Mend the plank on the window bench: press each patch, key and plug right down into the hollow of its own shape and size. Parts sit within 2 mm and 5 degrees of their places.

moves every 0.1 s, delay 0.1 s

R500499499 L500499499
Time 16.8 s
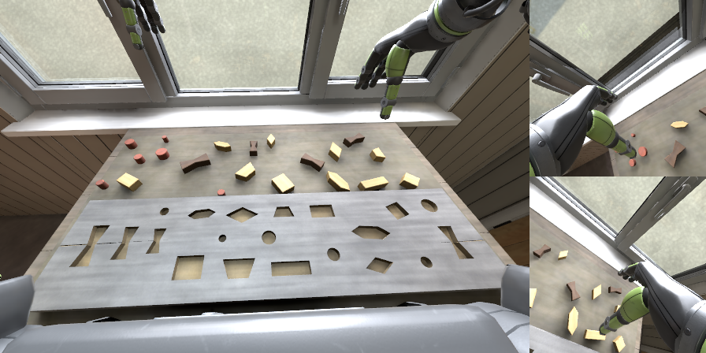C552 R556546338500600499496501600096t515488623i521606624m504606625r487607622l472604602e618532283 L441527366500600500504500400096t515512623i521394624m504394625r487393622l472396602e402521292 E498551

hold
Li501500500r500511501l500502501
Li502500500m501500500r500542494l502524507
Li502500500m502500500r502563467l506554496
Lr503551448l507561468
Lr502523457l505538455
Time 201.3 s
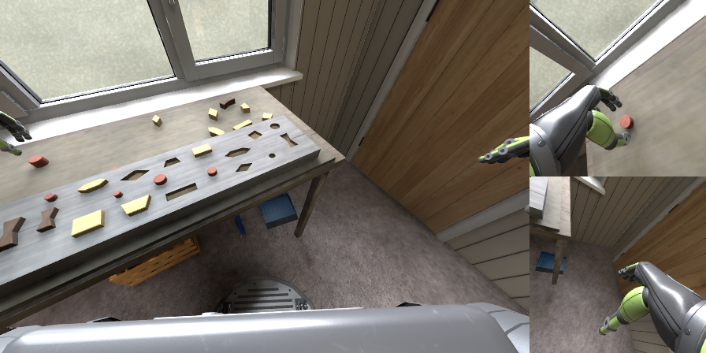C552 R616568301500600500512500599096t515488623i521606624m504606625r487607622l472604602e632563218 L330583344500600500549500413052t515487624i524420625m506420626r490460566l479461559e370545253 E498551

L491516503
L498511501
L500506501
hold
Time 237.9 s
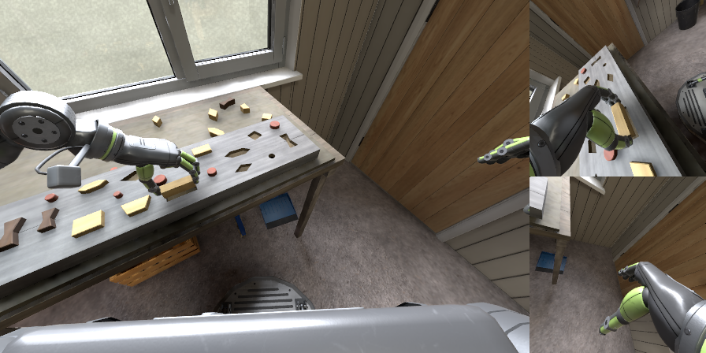C552 R616568301500600500512500599096t515488623i521606624m504606625r487607622l472604602e631563218 L449586313500600500413500451068t516494625i524411626m506411625r490458556l478459551e370545255 E498551

L499506500
L499507500501501500500
L500507501
L500507501
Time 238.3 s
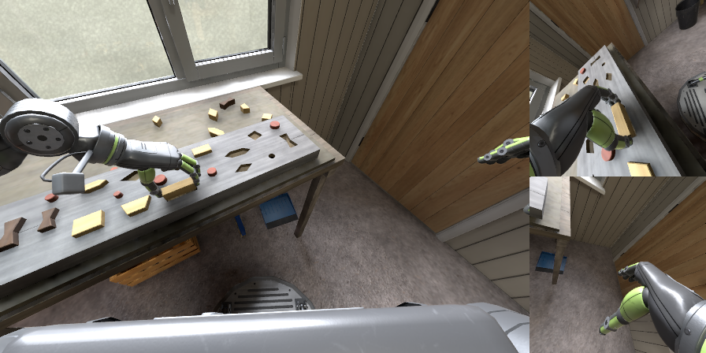C552 R616568301500600500512500599096t515488623i521606624m504606625r487607622l472604602e631563218 L449588313501600501412501452068t516494625i524411626m506411625r490458556l478459551e369545254 E498551

L500507500
L499508500
L499510501
hold
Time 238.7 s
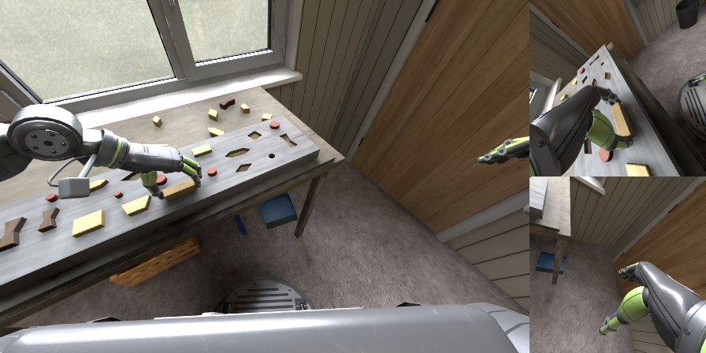C552 R616568301500600500512500599096t515488623i521606624m504606625r487607622l472604602e631563218 L449590313501600502412502452068t516495625i524412626m506412625r490458556l478459551e369546254 E498551

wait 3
L499506500t501481499i499509500m499509499
L499504500t499500500i500500501m500501500
L499502501t500502500i500498500m500498500
L498498501t500504500i500496500m500496500
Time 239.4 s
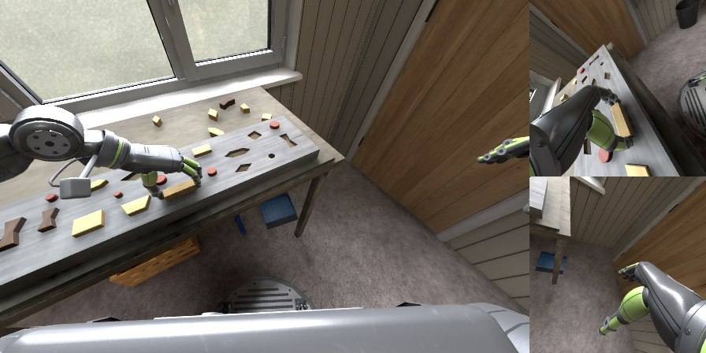C552 R616568301500600500512500599096t515488623i521606624m504606625r487607622l472604602e631563218 L449590313501600502412502452070t516497624i524411626m506412625r490458556l478459551e369546254 E498551

L499491500t500504500i500495499m500495500r500501502l500501501
L498484499i500495500r501503503l501502505
L493485497499500501500t500501500i500499500r500501506l500501504
L486489494497500502500r500501504l500501503
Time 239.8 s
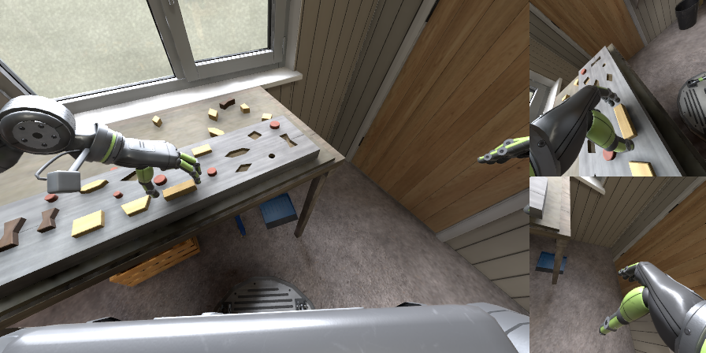C552 R616568301500600500512500599096t515488623i521606624m504606625r487607622l472604602e631563218 L448586313500600501412501452081t516502624i524405626m506406625r490460559l478460554e369546254 E498551

L478494490496500503500t500499500i500501500m500500501r500500503l500501504
L475499488496500504500r500500502l501501504
L483506492497500503500r500500502
L494510498r500500502
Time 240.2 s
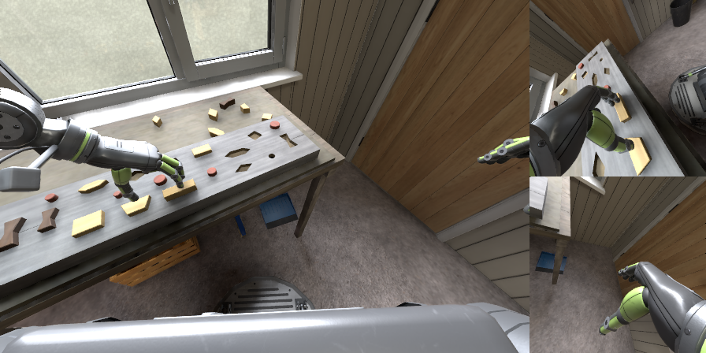C552 R616568301500600500512500599096t515488623i521606624m504606625r487607622l472604602e632563218 L439584308496600496412495452080t516501624i524406626m506406626r490460563l479461558e368547248 E498551

L500512501r500500502l500500501
L500516501r500500502
L500519500
L499520500m500498501
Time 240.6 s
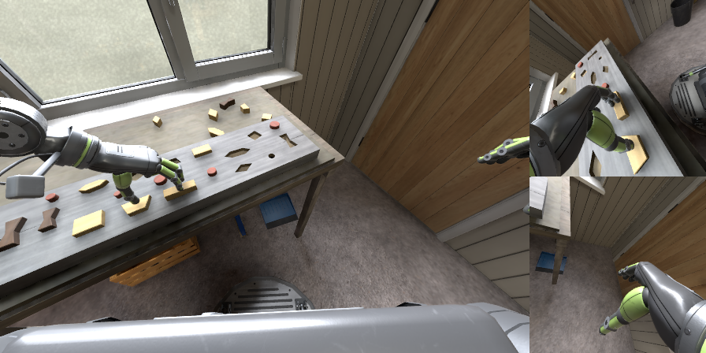C552 R616568301499600500512500599096t515488623i521606624m504606625r487607622l472604602e631563219 L439587309497600498412497452078t516501624i524407626m506408624r490460565l478461559e367548246 E498551

L499519500
Lm500497502
Li500498500m500496502
Lm500495502
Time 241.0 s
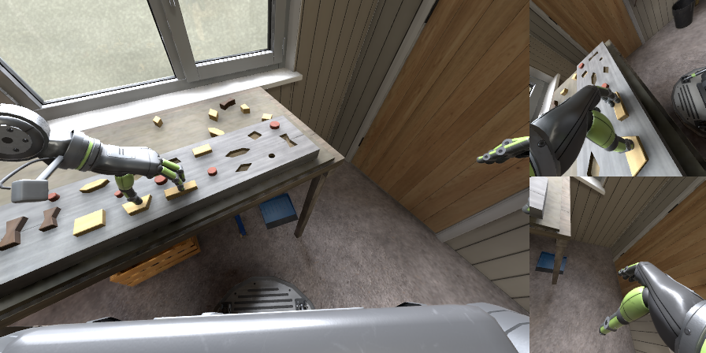C552 R616568301500600500512500599096t515488623i521606624m504606625r487607622l472604602e631563219 L439588309500600499412499452077t516501624i524408626m506409624r490460566l478461559e367549246 E498551

hold
L498517499i500497499m500494502
L498518499m500493503
L499519500i499496500m500493503
L499519500m500492503
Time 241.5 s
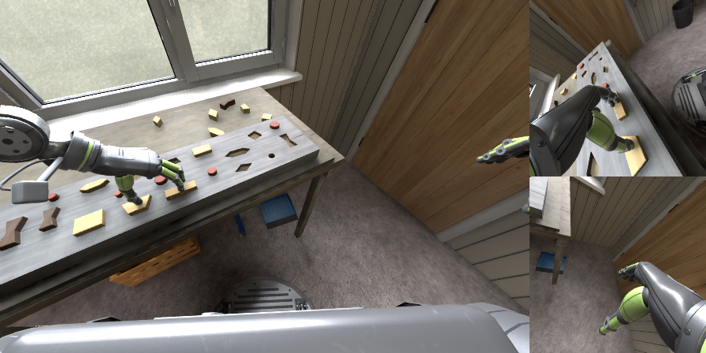C552 R616568301500600500512500599096t515488623i521606624m504606625r487607622l472604602e631563219 L439588309500600500412500452077t516501624i524408625m507409624r490460566l478461559e367549245 E498551

Lm499490503
hold
Li499495499m499489503
Li499494499
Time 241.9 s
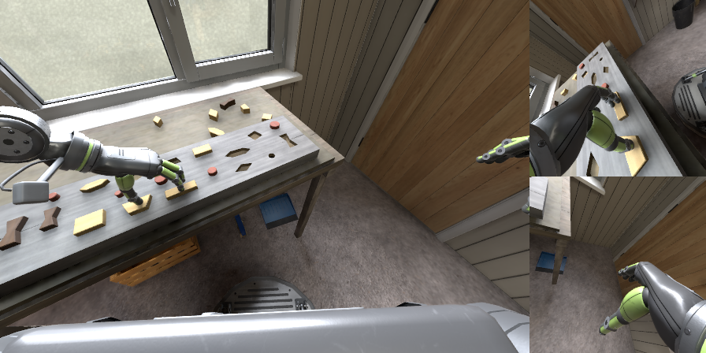C551 R616568302500600500512500599096t515488623i521606624m504606625r487607622l472604602e632563220 L439588309500600500412500452077t516501624i524408626m506409625r490460566l478461559e367549245 E498551

L499516500t499493500i499503500m500502503
L499501499t499487500i500513500m499511502
L496485500t500487500m499512501
L484478507499499502500t500488500i501512500
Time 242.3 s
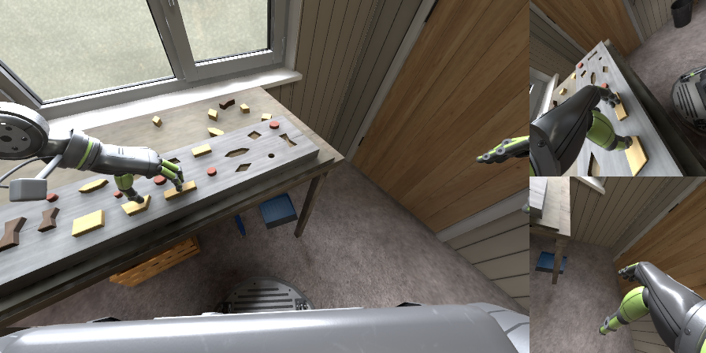C552 R616568301500600500512500599096t515488623i521606624m504606625r487607622l472604602e631562219 L439587308498600497412497452063t515492624i523414625m506415626r490460566l478461559e367549245 E498551

L471477515503497498500t500489500i500511500m500506499
L459486522503495497500t500497500i500505500m500505500
L452495528501494499500t500498500i500505500m500505500
L449500531500494500500t500501500i500501500m501500500
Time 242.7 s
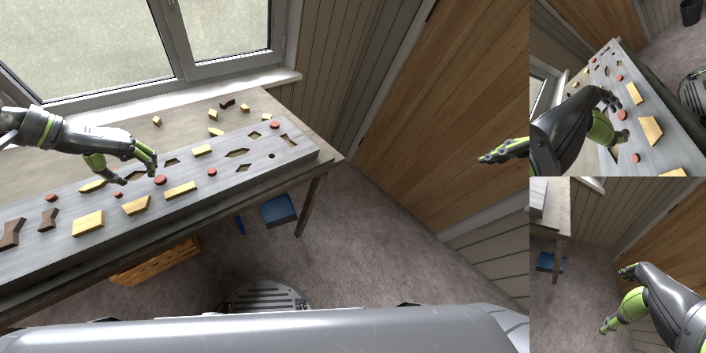C552 R616568301500600500512500599096t515488623i521606624m504606625r487607622l472604602e631563218 L425579316500600500415501447043t515482624i523424625m506425625r490460566l478461559e367549243 E498551

L448501532500494500500t500491499i500505500m500503499r500500499l501500499
L450503530500495501500t500497500i500501500m500501500r500499500l501500500e502496509
L453506528500495501500t501491499i500505500m500506499r500500499l500500499e502495511
L460510524500495501500t500502500i500499500m500500501r500500501l500500501e502496511
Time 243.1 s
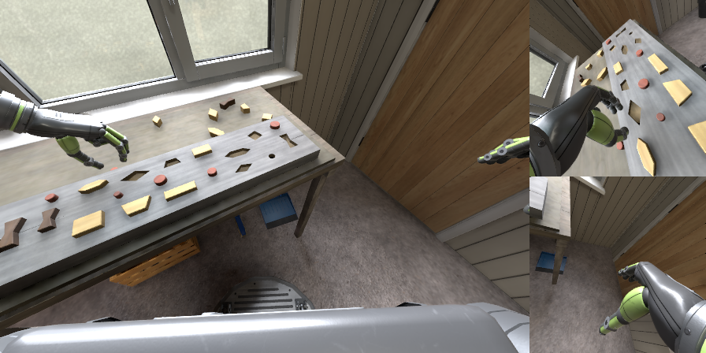C552 R616568301500600500512500599096t515488623i521606624m504606625r487607622l472604602e632563218 L403580329500600500420500441035t515478624i524428625m506427625r490460565l479461559e368549245 E498551

L469515519500496501500
L482517512
L492516506501499500500m500499500
L497512502
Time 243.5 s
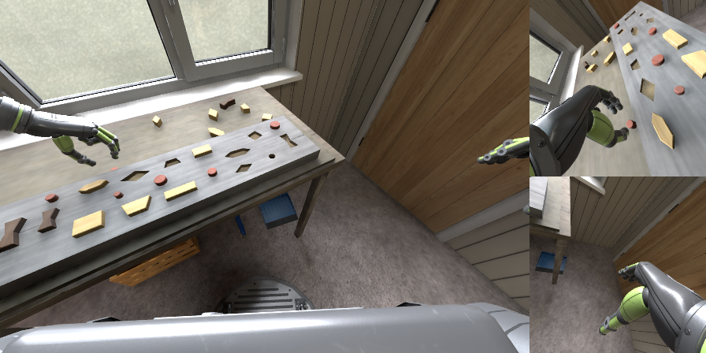C552 R616568301500600500512500599096t515488623i521606624m504606625r487607622l472604602e632563218 L391587335500600500422500437037t515479624i524427625m506427626r490460566l479461560e368548249 E498551

L499507500
L500503500
hold
hold
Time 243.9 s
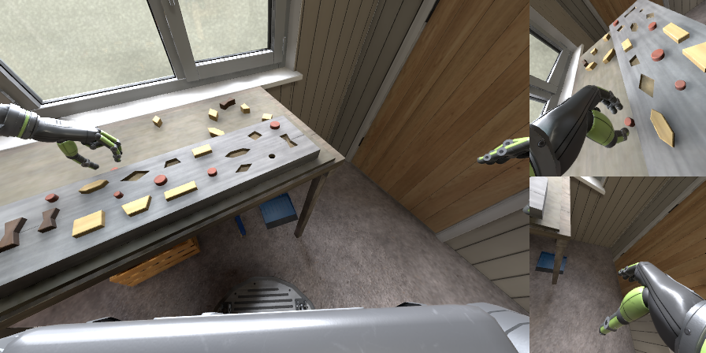C552 R616568301500600500512500599096t515488623i521606624m504606625r487607622l472604602e632563218 L391590336500600501423501437037t515479624i524427625m506427626r490460566l479461560e368549248 E498551

hold
L501506500t500496501i500505500m500506500
L501512501
L500516501t500495500i500505500m500506500
L500516501t500499500i500501500m500501500
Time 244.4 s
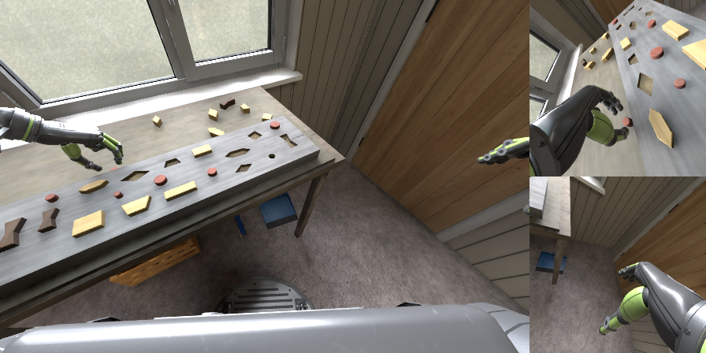C552 R616568301500600500512500599096t515488623i521606624m504606625r487607622l472604602e632563218 L391592335500600501423501437033t515478624i524429625m506430626r490460566l479461560e368549248 E498551

L500513500t501490497i500504499m500505498r500500499l500500499
L500509500t500497500i500503500m500501500r499500500
Lt501490497i499505499m500506498r500500499
L500501501t501482494i499509497m500509496r500500497l501500498
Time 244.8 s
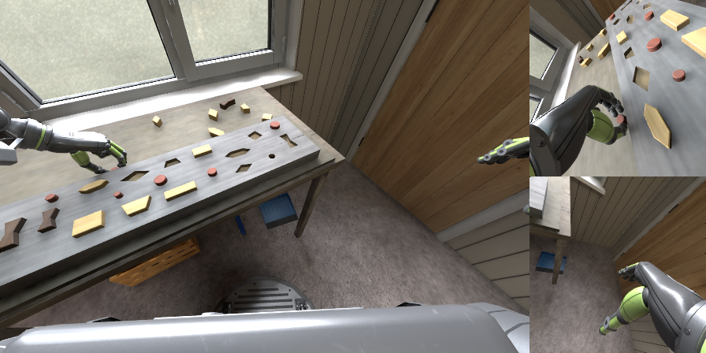C552 R616568301500600500512500599096t515488623i521606624m504606625r487607622l472604602e632563218 L391598335500600501423501437021t516471623i524434625m506435625r490460566l479461560e368550248 E498551

L500500501t499503501i500499501m500498501r500500501l500500501
L500500500500500501500r500500501l500500501
Lt499508502i501497501m500495502
Lt500504501i500499500m500498500
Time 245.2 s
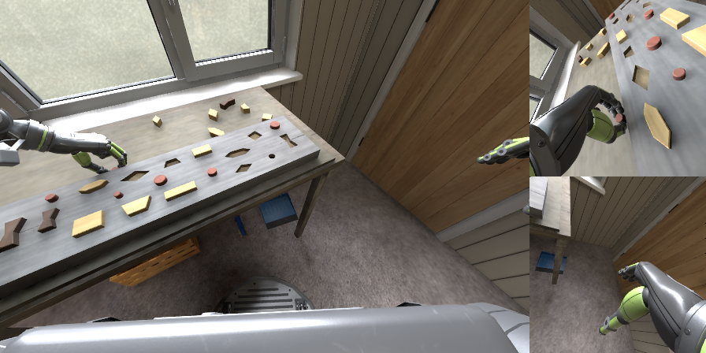C552 R616568301500600500512500599096t515488623i521606624m504606625r487607622l472604602e632563218 L391599335500600501423500437019t515469624i523435626m506436625r490460566l479461559e368550248 E498551

Lt500495500i500506500m500505500
L500500501i500505500
Lt500494500i500506500m500505500
Lt500497499i500503499m500502499
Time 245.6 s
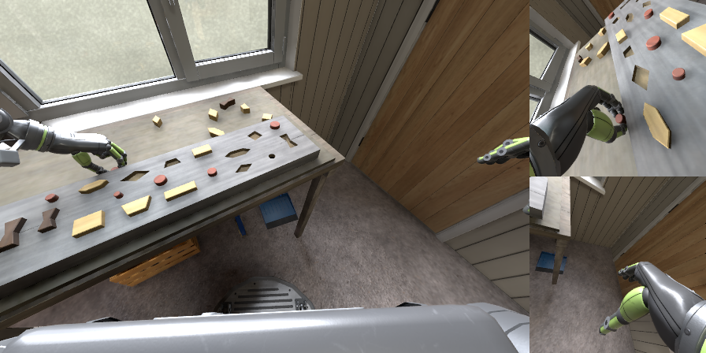C552 R616568301500600500512500599096t515488623i521606624m504606625r487607622l472604602e632563218 L391599336499600501423500437016t515469624i524438626m506438626r490460566l478461560e368550248 E498551

Lt501491497i499505498m500503498r500499498l501499498
Lt501486495i499506497m500506497r500500497
Lt501488496i499505498m500505498r500500497l501500497
Lt501492498i499504499m500504499r500500497l501500497
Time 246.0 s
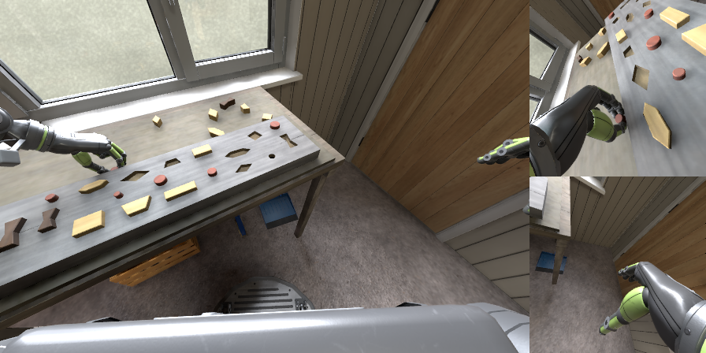C552 R616568301500600500512500599096t515488623i521606624m504606625r487607622l472604602e632563218 L391599336499600501423500437013t515467624i524440625m506439625r490460565l479461559e368550248 E498551

Lr500500497
Li499505499r500500497l500500498
Lr500500497l500500498
L500498501
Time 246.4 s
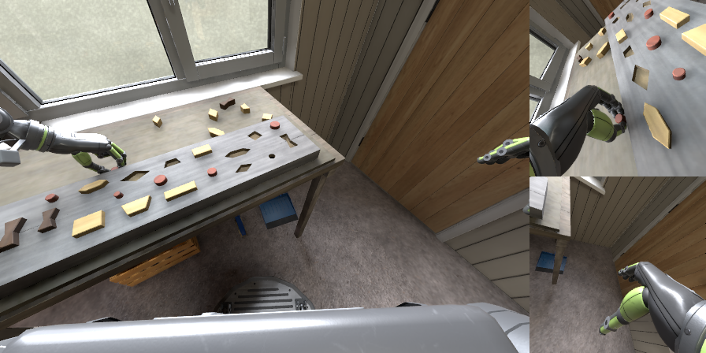C552 R616568301500600500512500599096t515488623i521606624m504606625r487607622l472604602e632563218 L391599336499600501423500437013t515467624i524439625m506439625r490460561l479460555e368550248 E498551

L500494501r500499497l500499498
L500487500
L501476500
L505467501r499499499l500499499
